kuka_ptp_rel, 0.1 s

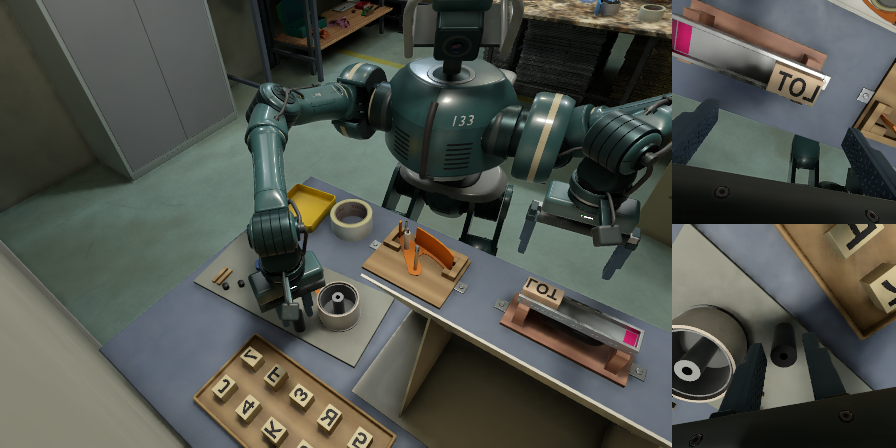R joints 114 6 -122 53 -53 84 -16, 580 -70 904, -1 0 -100, 82 -58 -1, 34. L joints -12 126 32 113 129 -90 38, 352 301 1009, 0 0 -100, 0 -100 0, 110. Torso joints 245. Base. Camera 869 229 1513, -59 -40 -70, -49 87 -7

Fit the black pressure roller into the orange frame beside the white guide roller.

; hold
